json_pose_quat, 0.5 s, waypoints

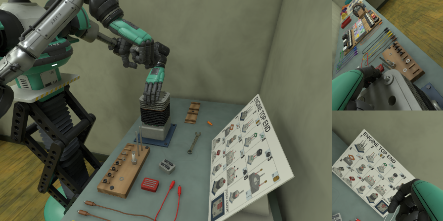R 504 -129 418, -1 -1 -100, 98 17 -1, 10, tips 18 29 106, 18 65 108, 7 43 74, -10 40 66, -22 39 59. L 437 143 201, 4 -2 -100, 4 100 -2, 96, tips 16 13 122, 22 -117 116, 5 -116 121, -12 -116 117, -28 -110 99. Base. Camera 712 -610 582, -24 84 -49, 96 27 -1
{"right": {"position": [0.504, -0.129, 0.418], "rotation": [0.001, -0.643, -0.766, 0.008], "gripper": 0.010, "thumb": [0.018, 0.029, 0.106], "index": [0.018, 0.065, 0.108], "middle": [0.007, 0.043, 0.074], "ring": [-0.010, 0.040, 0.066], "little": [-0.022, 0.039, 0.059]}, "left": {"position": [0.437, 0.143, 0.201], "rotation": [0.020, 0.017, 1.000, -0.010], "gripper": 0.096, "thumb": [0.016, 0.013, 0.122], "index": [0.022, -0.117, 0.116], "middle": [0.005, -0.116, 0.121], "ring": [-0.012, -0.116, 0.117], "little": [-0.028, -0.110, 0.099]}, "base": [0.000, 0.000, 0.000]}

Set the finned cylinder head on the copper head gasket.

{"right": {"position": [0.504, -0.130, 0.418], "gripper": 0.009, "little": [-0.021, 0.039, 0.059]}, "left": {"position": [0.436, 0.142, 0.197], "rotation": [0.023, 0.018, 1.000, -0.011], "thumb": [0.012, -0.036, 0.121], "index": [0.022, -0.088, 0.124], "middle": [0.005, -0.091, 0.124], "ring": [-0.011, -0.099, 0.122], "little": [-0.029, -0.111, 0.097]}}
